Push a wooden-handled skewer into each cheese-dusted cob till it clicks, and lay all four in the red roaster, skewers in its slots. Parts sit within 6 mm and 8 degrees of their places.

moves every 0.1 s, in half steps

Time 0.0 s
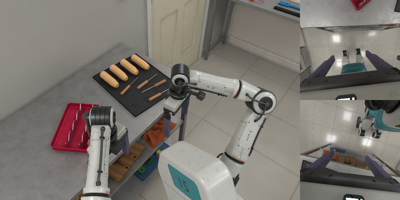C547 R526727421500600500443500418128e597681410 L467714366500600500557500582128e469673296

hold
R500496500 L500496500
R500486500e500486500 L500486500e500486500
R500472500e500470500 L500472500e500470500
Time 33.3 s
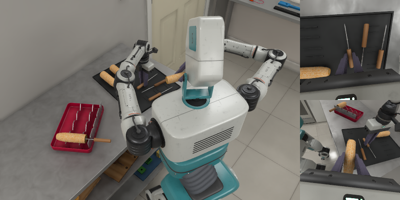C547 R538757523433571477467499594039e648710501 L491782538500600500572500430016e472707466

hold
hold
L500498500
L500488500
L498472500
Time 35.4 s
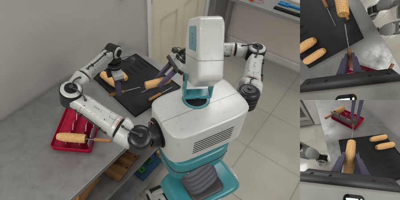C547 R509756513433571477467500594039e628709512 L459756496500600500533500406015e425688429

R500500500
hold
hold
hold
L504500501
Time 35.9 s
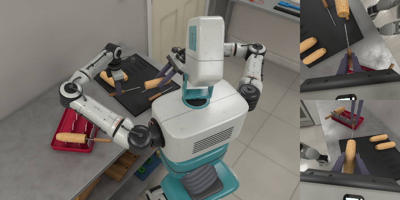C547 R509756513433571476467500594039e628710512 L459756496500600500533500406015e425688429

L513500504
L526500508
L537500512
L546500516
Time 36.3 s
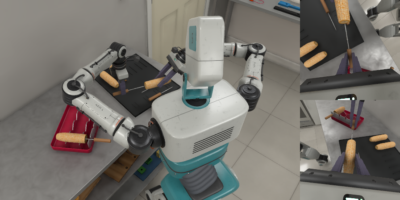C547 R509756513433571476467500594039e628710512 L465756497500600500533500406015e427688432

L554500519
L554500519e530488533
L552500517
L550500516
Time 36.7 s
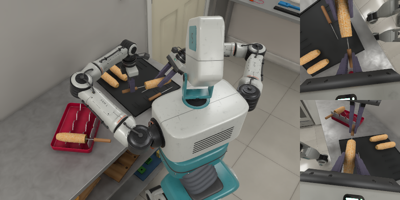C547 R509756513433571476467500594039e628709513 L478756502500600500534500406015e434686439

L546500516
L546500516502502498500
L550498516
L549498514
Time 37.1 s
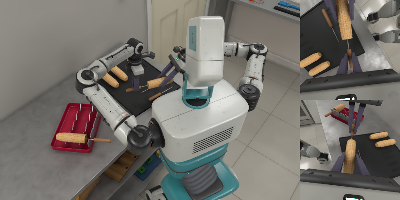C547 R513757515435573477467501594040e629709512 L481756504496600499534500406015e438686444

L547498512
hold
hold
hold
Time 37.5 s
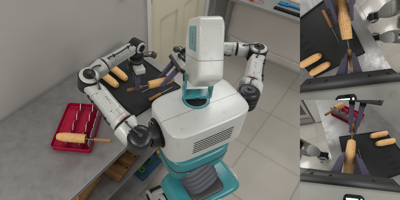C547 R513758515436574477467501594040e629709512 L482756504495600498534500406015e440686446

L542500509
L545500510
L547500512
L549500512
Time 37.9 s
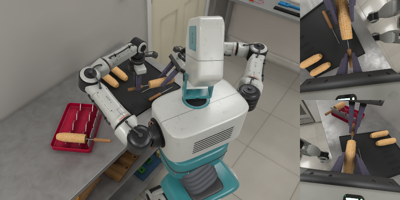C547 R514758515437574477467501594040e629709512 L483756505494600498534500406015e441686446

L546500510
hold
hold
L521500502
